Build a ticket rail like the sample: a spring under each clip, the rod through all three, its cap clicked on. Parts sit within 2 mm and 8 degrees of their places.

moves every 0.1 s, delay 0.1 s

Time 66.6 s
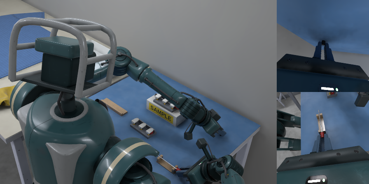C536 R537724443447567552570500571011e556674341 L582725494567570524467500594011e484660514

hold
L500492500
L499482500499500500500
L496472501497498501500
L491465502495495501500e490478506
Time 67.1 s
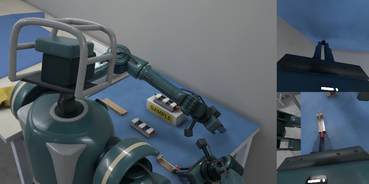C536 R537724443447567552570500571011e556674341 L582720495567571523466501594011e483658515

L482461504490491502500e485474510
L475462506486488504500
L468475507482485505500
L464490508480483505500
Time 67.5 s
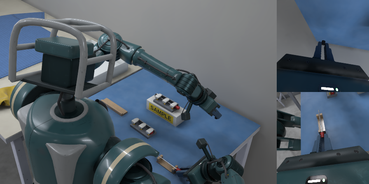C536 R537724442447567552570500571011e556674341 L573704496561577520453515587011e477649519

R500500500 L462499509479482505500
L462502509478481506500e475499524
L462503508478481506500
L462502508478481505500
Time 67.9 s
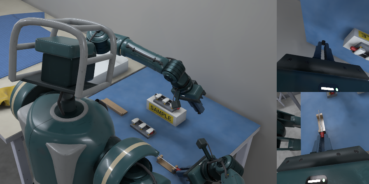C536 R537724442447567552570500571011e556674341 L557703500551586510430534563011e466647530

L462503508478481505500
R500499500 L463502507479482506500
R500491500 L462501507479482506500
R500482501 L463501508478481505500e462508519
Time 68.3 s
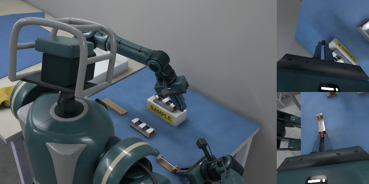C536 R537724442447567552570500571011e556673341 L541703503544590495414543528011e453650540

R500471505 L463501508478481505500
R500464512 L464500507479482506500
R500461525 L464500507479482506500
R500464536500500501500 L464500508478482505500
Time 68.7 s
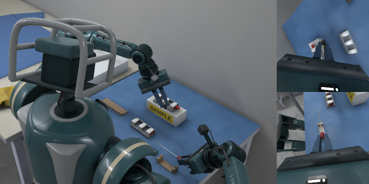C536 R537710446448567552570500571011e557673342 L525703506541588478409540489011e436654548

R501481542e526487540 L464500508478482505500
R501501541e522487539 L464500507479482505500
R501517531501501500500e515497531 L465501507479483505500
R501526521e509504520 L467505507480483505500
